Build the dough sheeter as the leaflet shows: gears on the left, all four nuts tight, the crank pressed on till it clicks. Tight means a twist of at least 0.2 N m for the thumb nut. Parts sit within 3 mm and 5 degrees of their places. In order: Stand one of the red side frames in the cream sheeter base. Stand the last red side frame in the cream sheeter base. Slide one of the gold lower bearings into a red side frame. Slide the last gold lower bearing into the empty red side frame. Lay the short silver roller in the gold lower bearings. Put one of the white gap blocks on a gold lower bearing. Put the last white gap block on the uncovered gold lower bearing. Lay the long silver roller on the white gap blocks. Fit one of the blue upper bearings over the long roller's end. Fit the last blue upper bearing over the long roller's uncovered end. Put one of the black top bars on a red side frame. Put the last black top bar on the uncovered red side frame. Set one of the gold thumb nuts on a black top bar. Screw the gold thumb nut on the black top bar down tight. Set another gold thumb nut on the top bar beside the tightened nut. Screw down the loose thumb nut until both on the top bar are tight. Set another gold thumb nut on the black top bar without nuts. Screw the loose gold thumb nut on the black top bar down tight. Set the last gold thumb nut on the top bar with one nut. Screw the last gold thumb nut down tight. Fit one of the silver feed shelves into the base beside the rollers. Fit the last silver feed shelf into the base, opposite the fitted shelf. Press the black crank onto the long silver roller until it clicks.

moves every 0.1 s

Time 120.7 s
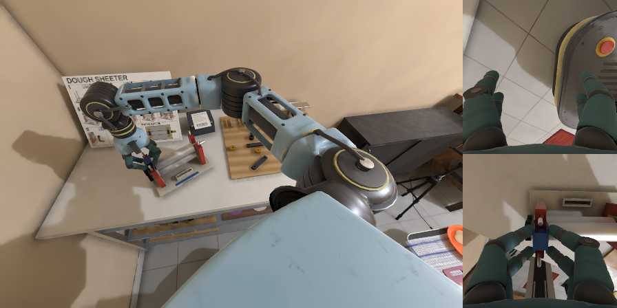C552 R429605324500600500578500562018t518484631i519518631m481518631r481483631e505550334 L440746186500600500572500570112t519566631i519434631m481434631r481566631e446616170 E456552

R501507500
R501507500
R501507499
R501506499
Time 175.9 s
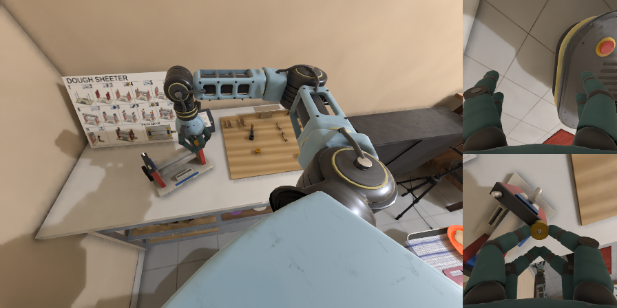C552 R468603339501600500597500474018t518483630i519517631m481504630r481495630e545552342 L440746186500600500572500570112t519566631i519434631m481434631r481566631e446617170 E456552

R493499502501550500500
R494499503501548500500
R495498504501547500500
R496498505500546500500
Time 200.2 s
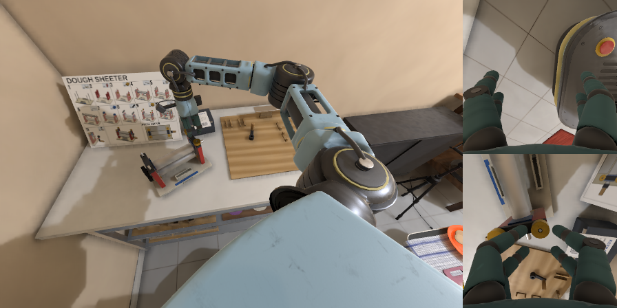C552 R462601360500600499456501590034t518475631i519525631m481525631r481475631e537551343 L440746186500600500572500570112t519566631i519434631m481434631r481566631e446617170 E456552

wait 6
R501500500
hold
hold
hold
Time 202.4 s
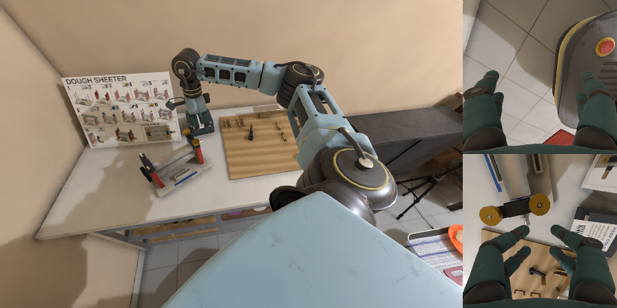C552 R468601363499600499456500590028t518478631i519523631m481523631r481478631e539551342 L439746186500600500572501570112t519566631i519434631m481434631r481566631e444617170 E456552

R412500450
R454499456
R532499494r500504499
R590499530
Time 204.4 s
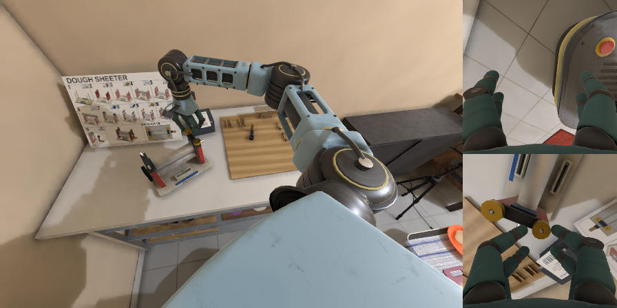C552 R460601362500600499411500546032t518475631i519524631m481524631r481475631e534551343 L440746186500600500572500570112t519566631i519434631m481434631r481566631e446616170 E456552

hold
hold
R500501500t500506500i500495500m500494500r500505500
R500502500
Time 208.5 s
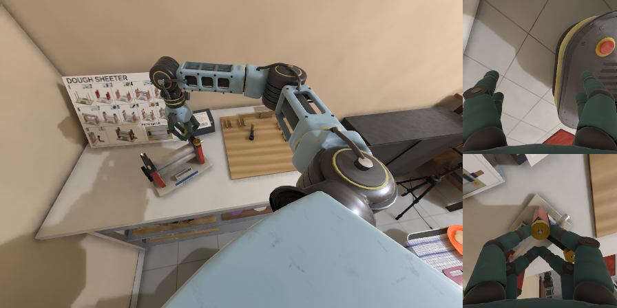C552 R457603353500600500597500476019t518483631i519518631m481503631r481494630e533551342 L440746186500600500572500570112t519566631i519434631m481434631r481566631e446617170 E456552

R495498501500537500500
R496499501500537500500
R496499502500536500500
R497499501501527500500
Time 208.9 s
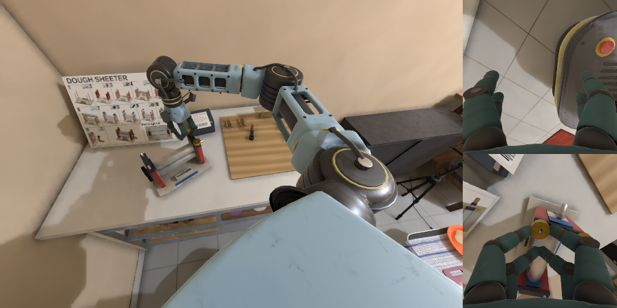C552 R455603354500600500581500441018t518483631i519518631m481503631r481494630e531552342 L440746186500600500572500570112t519566631i519434631m481434631r481566631e446617170 E456552

hold
hold
hold
hold
hold
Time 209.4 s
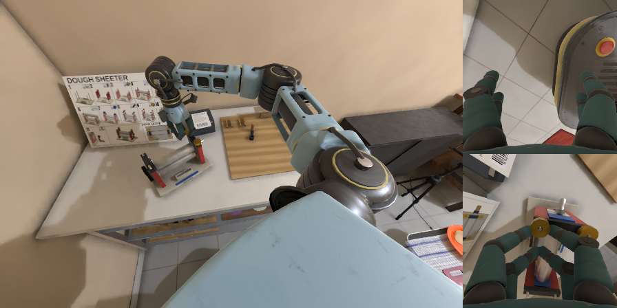C552 R454603354500600500575500434017t518484630i519517631m481503631r481494630e530552342 L440746187500600500572500570112t519566631i519434631m481434631r481566631e446617170 E456552

R502498503500512500500
R500498504500525500500
R499498506500535500500
R499499506501540500500
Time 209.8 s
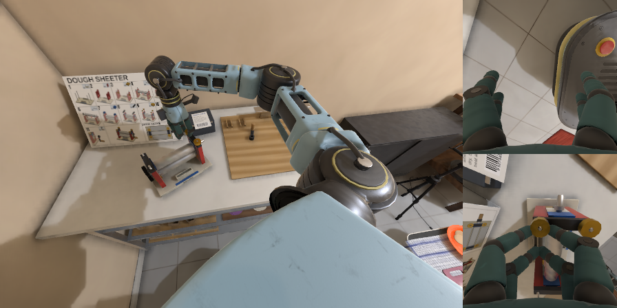C552 R454603355500600500561500421017t518484630i519517631m481503631r481494630e529552342 L440746187500600500572500570112t519566631i519434631m481434631r481566631e446617170 E456552

R500499507501541500500
R501498507501540500500e497496499
R502498505500529500500
R504498503500518500500
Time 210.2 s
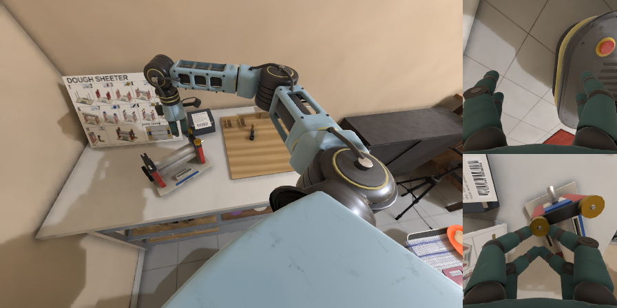C552 R453603356500600500524500403016t517484630i519517631m481503631r481494630e528551342 L441746186500600500572500570112t519566631i519434631m481434631r481566631e447617170 E456552

hold
hold
hold
hold
R502499499500500500500
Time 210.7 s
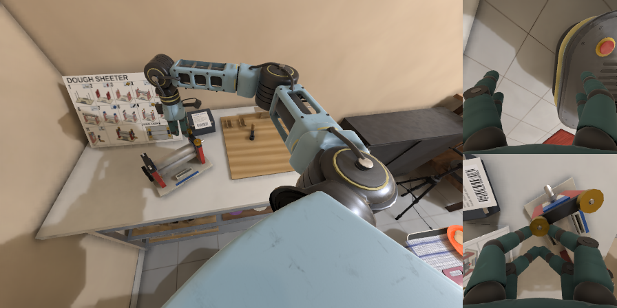C552 R453603357500600500518500402016t517484630i519517631m481503631r481494630e528551342 L441746186500600500572500570112t519566631i519434631m481434631r481566631e447617170 E456552

hold
hold
R503499500
R501499499500500500500
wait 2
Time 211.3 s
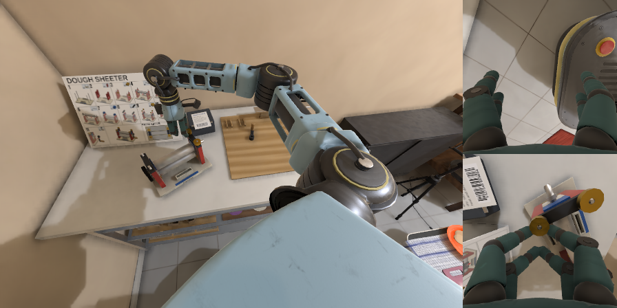C552 R452603357500600500518500402016t517484630i519516631m481503631r481494630e527551342 L440746186500600500572500570112t519566631i519434631m481434631r481566631e446617170 E456552

R502499500
R501499499
hold
Rt501522490i499467480
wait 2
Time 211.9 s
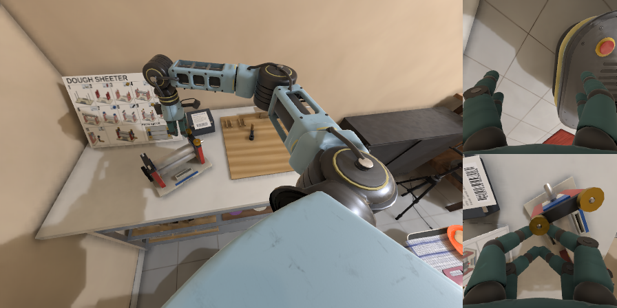C552 R452603356500600500518500402015t518484630i519516630m481503631r481494630e527551342 L440746186500600500572500570112t519566631i519434631m481434631r481566631e446617170 E456552

R504499500t501513495i499480491m500481488r500519489
R507498501501501499500t500501500i500499500m500498499r500502499
Rt500496500i500506501m500502500r500498500
Rt500494500i500507501m500504500r500496500
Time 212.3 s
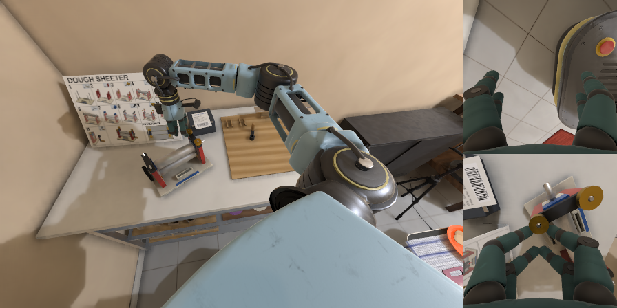C552 R452602357500600500517500401019t517482630i519518630m481506631r481491631e528551342 L441746186500600500572500570112t519566631i519434631m481434631r481566631e447617170 E456552

Rt501490500i500511500m500513500r500487500
R504498499t501488500i500513500m500519500r500484500
R503488496500497500500t501491500i500507500r500486500
R505477492500493500500t500500501i500501500m500510500
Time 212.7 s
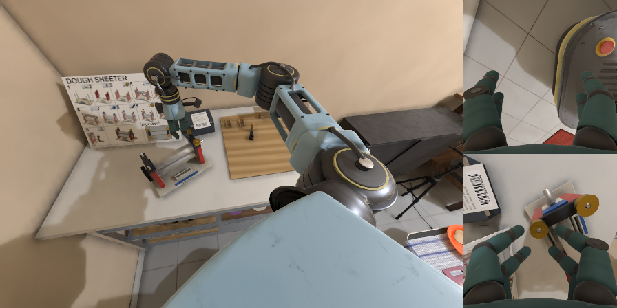C552 R453602357500600500517500402041t518471630i519528631m481521631r481478631e528551342 L440746186500600500572500570112t519566631i519434631m481434631r481566631e446617170 E456552

R511473485500487500500m500505500
R517478478500482500500
R522489472499478500500
R524498469499476500500
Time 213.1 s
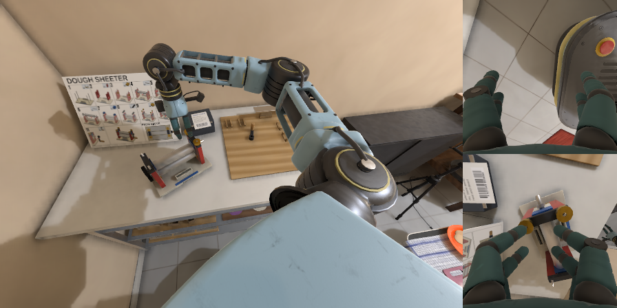C552 R458595350500600501536501407036t518474631i519527631m481526631r481474631e533548343 L440746186500600500572500570112t519566631i519434631m481434631r481566631e446617170 E456552

R523508470499476500500
R521515473499477500500
R516520480499482500500
R510521487499488500500
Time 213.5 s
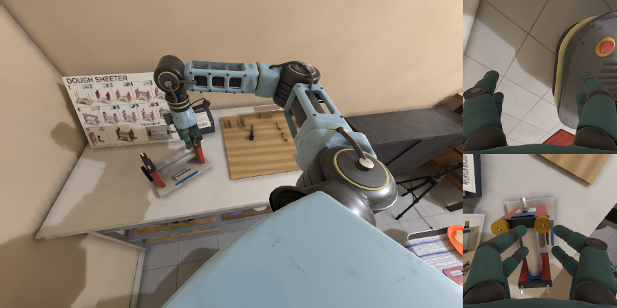C552 R464599342500600500557500418036t518474631i519527631m481526631r481474631e540550343 L440746187500600500572500570112t519566631i519434631m481434631r481566631e446617170 E456552

R506516493
hold
hold
hold
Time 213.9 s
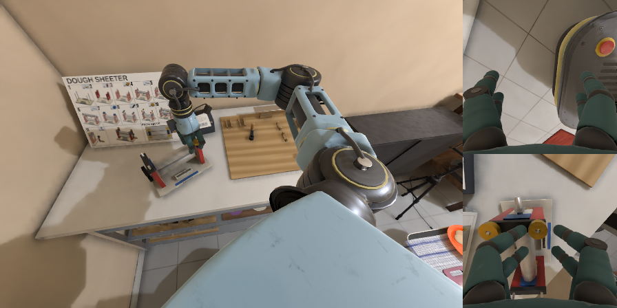C552 R465603341500600500560500420036t518474631i519527631m481526631r481474631e541552343 L440746187500600500572500570112t519566631i519434631m481434631r481566631e446617170 E456552

hold
R499499500t500503500i500496501m500497500r500503501
R498499501t500506498i500493499m500492498r500507498
Rt500505500i500496500m500495500r500504500
Rt500505500i500495500m500495500r500505500
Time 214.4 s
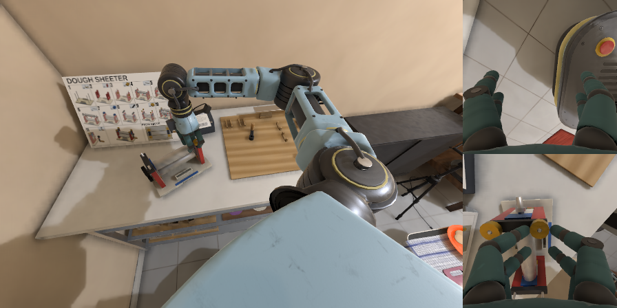C552 R464602342500600499559500420027t518479631i519522630m481521630r481479630e541552343 L440746186500600500572500570112t519566631i519434631m481434631r481566631e446617170 E456552

Rm500496501
Rt501500500i500496500m500496500r500504500
Ri500501500m500495500r500504500
Ri500501500m500495500r500504500
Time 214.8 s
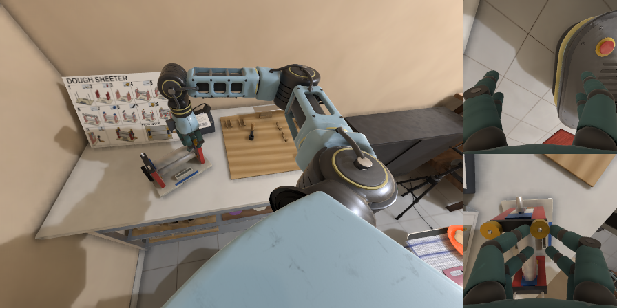C552 R464602342500600500559500420024t519479631i519520631m481516631r481483631e541552343 L440746187500600500572500570112t519566631i519434631m481434631r481566631e446617170 E456552

Rm500495500r500504500
Rm500495500r500504500
Rm500495500r500504500
R500499499500501500500m500495500r500504500
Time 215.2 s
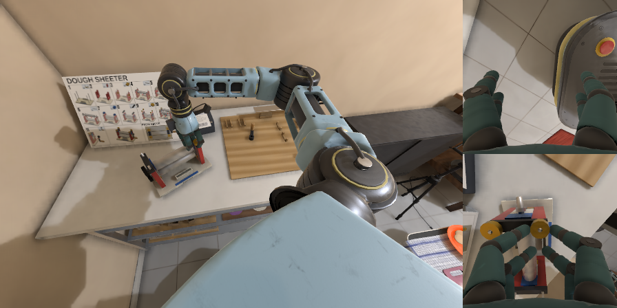C552 R464602342500600500559500420025t519479631i519521631m481510631r481488631e541552343 L440746186500600500572500570112t519566631i519434631m481434631r481566631e446617170 E456552

R500499500500508500500m500495500r500504500
R499499501500515500500m500495500r500504500
R499499502500521500500r500504500
R499499503500523500500r500504500
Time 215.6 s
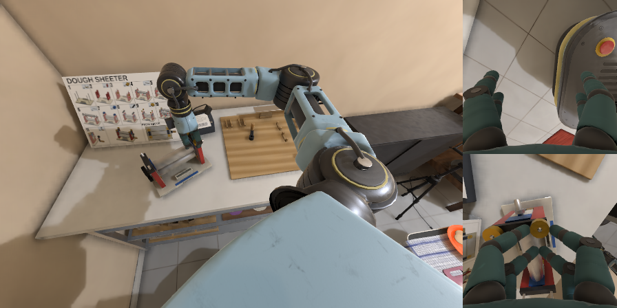C552 R464602342500600500547500411025t519479631i519521631m481506631r481491631e540552343 L440746186500600500572500570112t519566631i519434631m481434631r481566631e446617170 E456552

R499499502500518500500t499501500i500499500
R500500501t499511497i500484495m500484492r500514493
Rt500505500i500495500m500498500r500504500
Rt500503499i500496499m500494497r500506498
